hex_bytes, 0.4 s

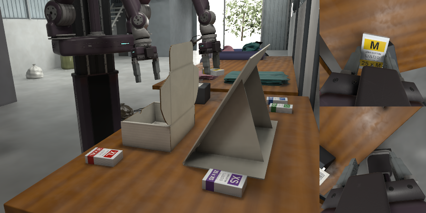R -55 192 1123, 10 98 -15, -83 0 -56, 78. L 224 188 1247, 9 99 -12, -77 -1 -64, 53. Base. Camera 330, -1 27 96, 100 4 0

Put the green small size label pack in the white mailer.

81580980E8027F98002B081580B80C8027F9800857C1C773A60
